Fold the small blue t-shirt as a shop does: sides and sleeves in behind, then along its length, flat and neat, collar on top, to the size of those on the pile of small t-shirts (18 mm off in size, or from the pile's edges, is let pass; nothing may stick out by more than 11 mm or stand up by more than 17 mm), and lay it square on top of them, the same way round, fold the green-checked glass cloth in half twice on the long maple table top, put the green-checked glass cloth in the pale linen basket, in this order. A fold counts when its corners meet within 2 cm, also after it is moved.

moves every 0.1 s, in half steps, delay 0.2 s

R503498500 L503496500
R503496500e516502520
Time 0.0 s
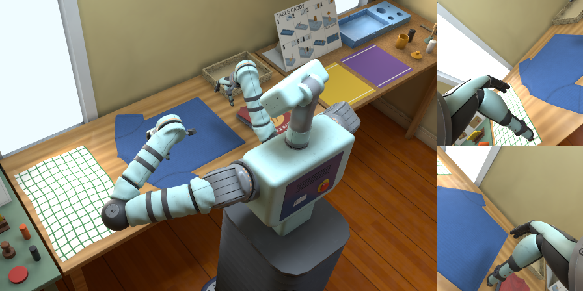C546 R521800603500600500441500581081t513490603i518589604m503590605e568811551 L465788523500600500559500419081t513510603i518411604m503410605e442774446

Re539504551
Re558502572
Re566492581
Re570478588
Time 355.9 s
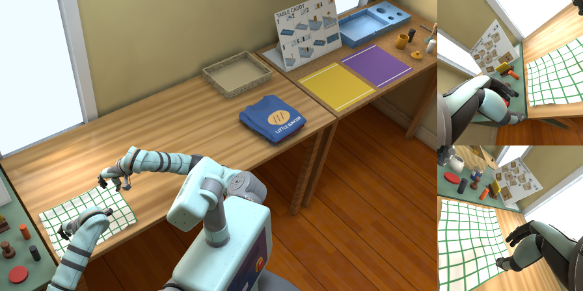C546 R421829511497600501404497528035t513515605i518563605m503563605e495828539 L401829459496600501594504465036t513485605i518437605m503437605e407814383

B495441579
B495442578
L501496499 B495444575
B496446571
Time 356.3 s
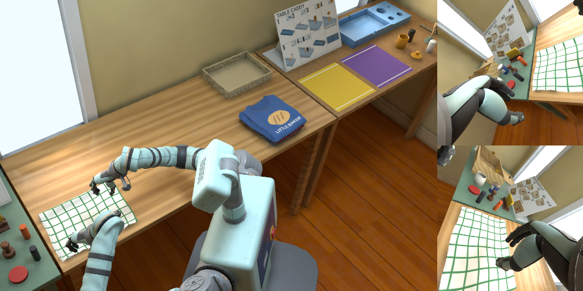C546 R416829505497600500400497504035t513515605i518563605m503563605e481828550 L410829450496600500599504489036t513485605i518437605m503437605e434814378

B496450566
B496454561
B496459556
R503496497501500501500 B496464549
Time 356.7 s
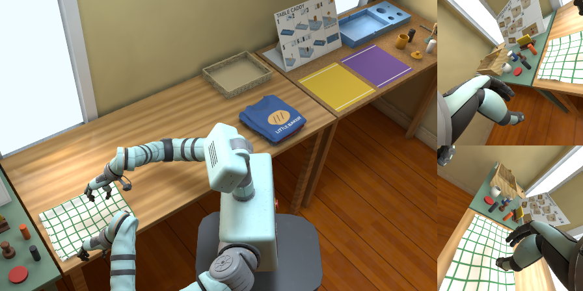C546 R413829500497600499402497482035t513515605i518563605m503563605e467828558 L419829444496600499599504511036t513485605i518437605m503437605e459814379

B496469541
B497475533
B498481525
B499488517
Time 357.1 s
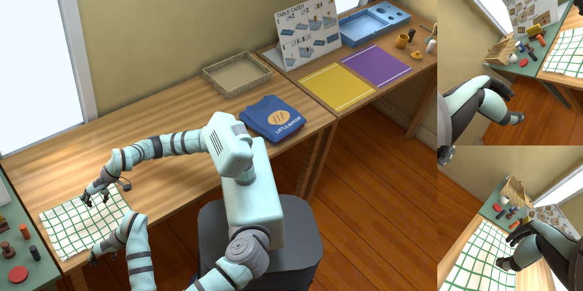C546 R412829495497600499406496467035t513515605i518563605m503563605e456828561 L427829441496600499596504526036t513485605i518437605m503437605e476814383

B499494508
hold
hold
hold
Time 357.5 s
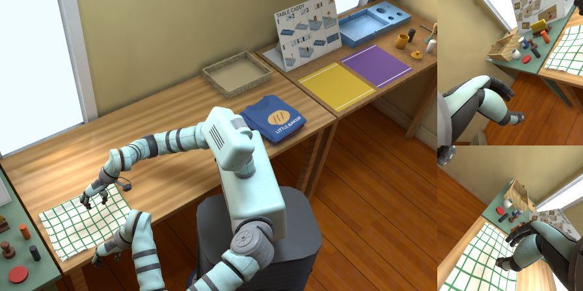C546 R412829494497600499408496462035t513515605i518563605m503563605e452828561 L429829441497600498595504532036t513485605i518437605m503437605e482814385

hold
hold
R496496504t500502500i500499500 L497496506t500497500
R486496505t500506499i500496499m500498499 L491496508500498500500t500493499i500503500m500502500
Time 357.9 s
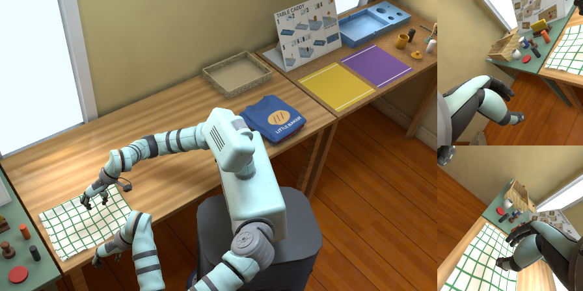C546 R412829493497600499408496462035t513515605i518563605m503563605e452828562 L429829440497600499595504532036t513485605i518437605m503437605e482814385

R477498508500498500500t500502500i500498500m500498500 L485498514t500498500
R471500510500496500500t500504500i500498500 L479500519500498500500t500496500
R463500513t500499500i500500501 L472500523501496501500t500501500
R456500514499498501500 L466500525501496501500t500501500m500501500
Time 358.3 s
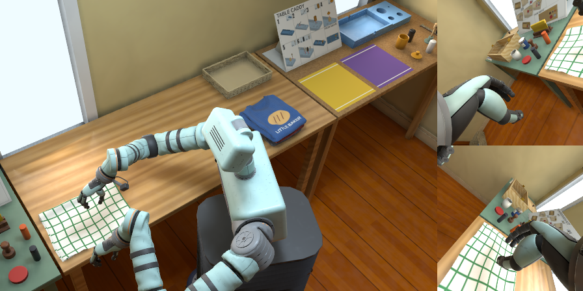C546 R409829494497600499408497461030t513519604i518560605m503562605e452828562 L427829442497600499595503533030t513481604i518439605m503438605e480814387

R454504515499496501500 L468504527501496501500
R454506515500496500500 L468506527501496501500
R456506514500496500500i500500499 L466506525500496500500
R458508511499496501500 L466508525500496500500
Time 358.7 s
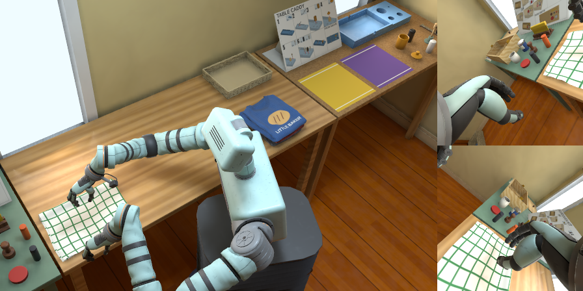C546 R399830497497600498409497459030t513518604i518561606m503561605e452827562 L420830447497600499593503535029t513481605i518440605m503439605e476814394

R458510511499496501500 L468510524500496503500
R460510512499496501500 L468510524500496503500
R461510511500496500500 L469510523501496501500
R463512510500496500500 L469512520501496501500
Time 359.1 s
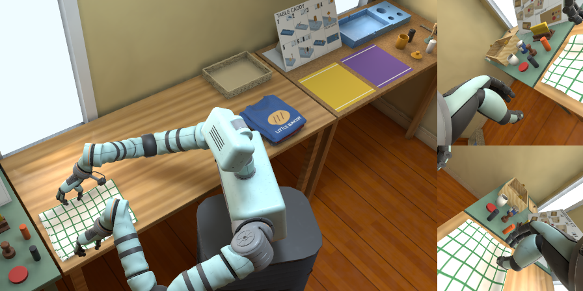C546 R388833500498600498410497456030t513518604i518560605m503561605e451826561 L412833453497600499592503538030t513482605i518440605m503440605e472815402

R464512508 L469514520501494501500
R466512507499496501500 L471514521
R467514506 L471514521501496501500
R467516506500496500500 L469514520501494501500
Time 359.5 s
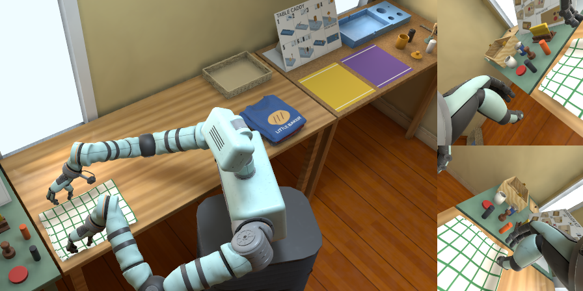C546 R379836503498600497412497453030t513518604i518561605m503561605e450824560 L404836458497600499591503542030t513482605i518440605m503440605e469816410

R467518506500496500500 L468518518501494501500
R466522507501496501500 L467522520501496501500
R467526506501496501500 L467526520501496501500
R472528504500496500500 L468530518500494500500
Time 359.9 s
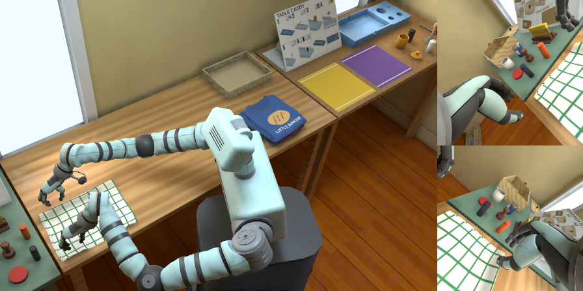C546 R371841504499600497413497450030t513518604i518561605m503561605e449822557 L396841463497600500589503546030t513482605i518440605m503440605e467814418

R474532505500496500500 L473534514500494500500
R477534502500496500500 L477534513501494501500
R486536499500496500500 L484534509501496501500
R493532501 L493534504501498501500
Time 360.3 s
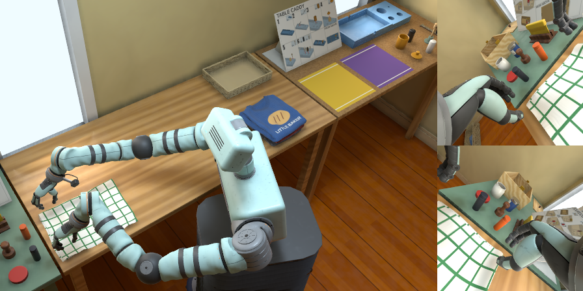C546 R364848506499600497415498447030t513518604i518561605m503561605e447820553 L389848467498600500587502549030t513482605i518440605m503440605e465813427

R497530500 L499532501
R500528500 L500528500
R503520500 L501522499500498500500
R503512500 L503514500
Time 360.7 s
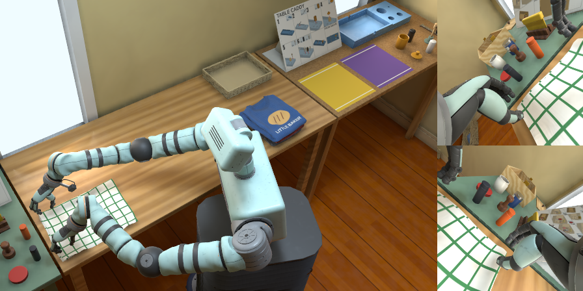C546 R361856506500600497416498446030t513518604i518561605m503561605e447820549 L385856469497600500586502551030t513482605i518440605m503440605e466814432

R504506499 L503506500
hold
hold
hold
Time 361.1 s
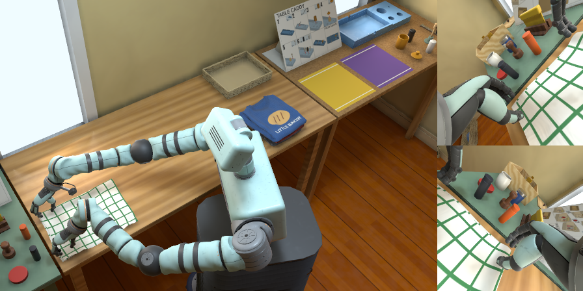C546 R360860506500600497416498446030t513518604i518561605m503561605e447821548 L385860469497600500586502552030t513482605i518440605m503440605e466816434

hold
hold
R506494497 L506494497
L507494496
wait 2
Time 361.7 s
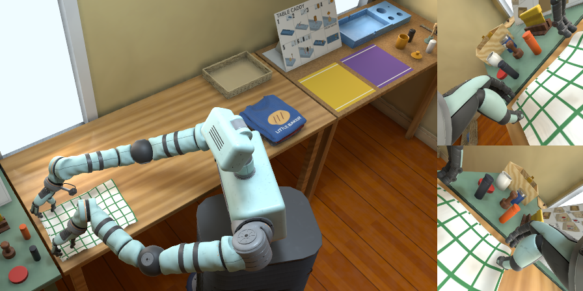C546 R361860506500600497416498446030t513518604i518561605m503561605e447821549 L385860469497600500586502552030t513482605i518440605m503440605e466816433

hold
R506500500501498501500 L503500500
R506504500 L504504499
R504506499 L504508499
R504508499 L504510499
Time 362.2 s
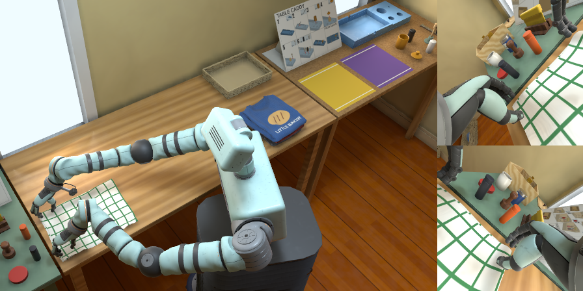C546 R361861506499600497416498445030t513518604i518561605m503561605e448822549 L385861469497600500586502552030t513482605i518440605m503440605e466816433

R504510499 L506510497499498499500
R504510499501498501500 L506510497
R504510499 L504510499
R504510499 L504510499
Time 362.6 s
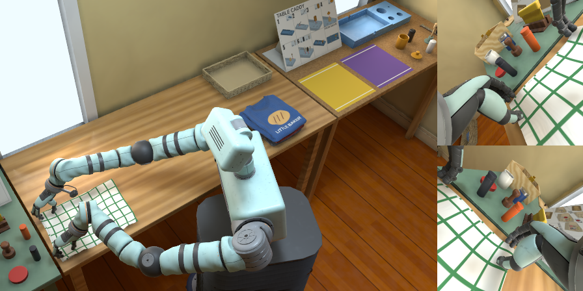C546 R361863506499600498416498445030t513518604i518561605m503561605e448822548 L386863468498600500585502552030t513482605i518440605m503440605e466817434

R504506499 L504508499
R504504502501500501500 L504506499500498500500
hold
Lt500501500
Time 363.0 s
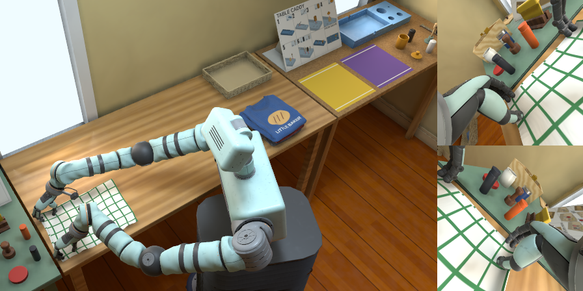C546 R361866505498600498417498444030t513518604i518561605m503561605e448823547 L386866468498600499585502552029t513482605i518440605m503440605e467818435

hold
Lt500502500
hold
Rt500499501
Rt500501500i500498500m500497500 Lt500499500i500503500m500503500
R504500502t500504500i500496500m500495500 L506504500t500496500i500505500m500505500
R507502502t500505500 L507504502i500505500
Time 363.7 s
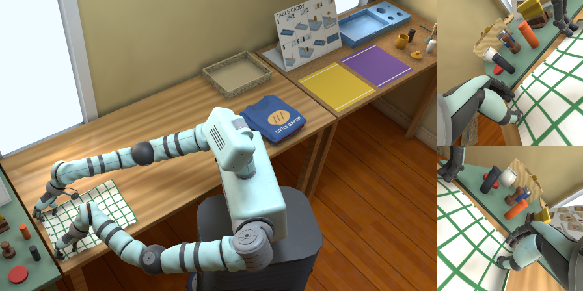C546 R361866506498600499417498444029t513519604i518561605m503561605e448823547 L386866468498600499585502553029t513481604i518440605m503440605e467818435

R508500503i500496500m500495500 L508504500i500505500m500505500
R507500505t500504500i500496500m500495500 L508504500t500497500i500506500m500505500
R507502505t500504500m500495500 L507504502t500497501i500506500m500505500
R508502503t500504500i500496500m500495500 L508504503i500507500m500505500
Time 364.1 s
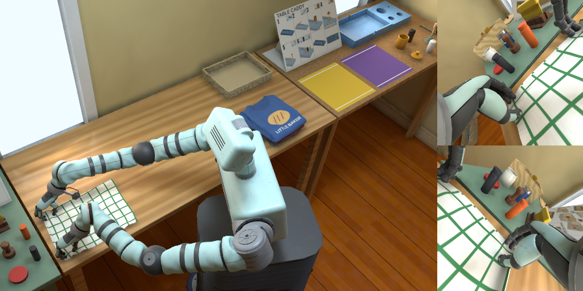C546 R362866506498600499417497444021t512522604i518556605m503555605e449824548 L387866469498600499585502553020t513478604i518444606m503445605e467818435

R510502505t500504500i500496500m500495500 L510504502t500496500i500508499m500505500
R508502506t500505500i500496500m500495500 L510504502t500495500i500503499m500505500
R507502505t500505500i500495500m500494500 L508504503499500499500t500494500m500506500
R507502505t500505500i500494500m500494500 L508504503m500506500
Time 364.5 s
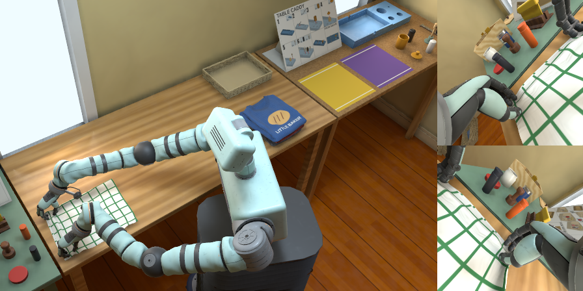C546 R363866507498600499417497444013t513526605i518553605m503551606e449825550 L388866469498600499585502553013t513475605i518447607m503451605e467819434

R505502506t500505500i500494500m500494500 L507504502t500494500m500506500
R504502504t500505500i500493500m500493499 L506504500t500494500
Rt500505500i500493499m500493499 Lt500494500m500501499
Rt500506500i500492499m500498499 Lt499493500
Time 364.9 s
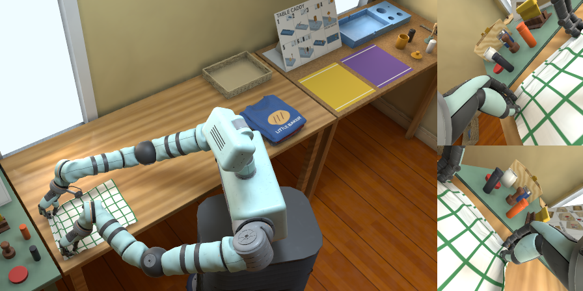C546 R364866507498600498417497444004t513531605i518548606m503546606e450826551 L389866470498600498585503553006t513470605i518449606m503455607e467819434

Rt500502499i500492498 Lt500494498i499503499m501505498
Lt500490496i499507498m501508497
Rt500508497i499495498m501495498 Lt500484493i499512496m501512496
Rt500514496i498493497m501493498 Lt501483494i499512497m501512496
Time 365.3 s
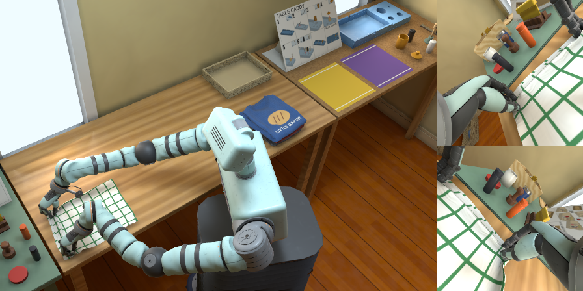C546 R364866507498600498417497444000t513531606i519544606m503544606e450826552 L389866470498600498585503553003t514466606i518449606m503453607e467819434

Rt501519494i498491496m501493497
hold
Rt502519493
Lt500485494
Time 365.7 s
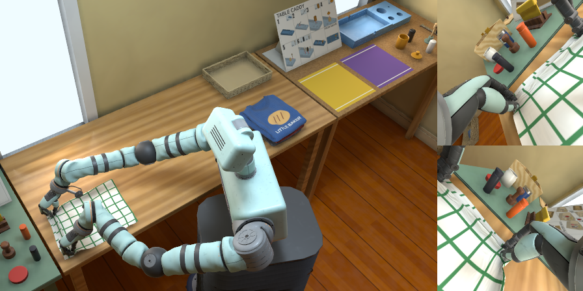C546 R364866507498600499417497444000t513531605i518542605m504542606e450826552 L389866470498600498585503553000t514464605i517452605m504458607e467819434

R501502501m500493497
R501496501 L503500500500500500500
R501490501499500501500 L504494499499500501500
R504482502 L506486500
R507476502498500504500t502519493i499490496 L507478502498500504500
R510474502498500504500 L510474502
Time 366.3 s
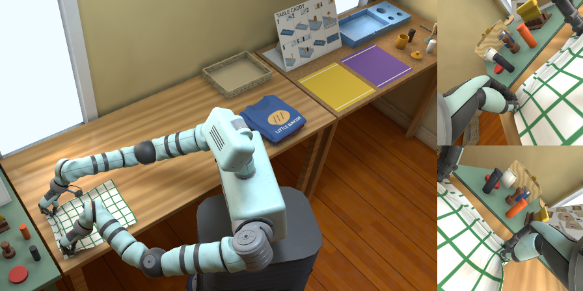C546 R364865508498600498417497444000t513531605i517542605m503542606e450827552 L389865470497600498585503553000t514464605i517453605m504458607e467820434

R510476505498500504500 L510476502497500503500
R508478503497500503500 L510478502497500503500e497490497
R508478503497500503500 L510478505498500504500
R510478505497500503500 L508478503498500504500
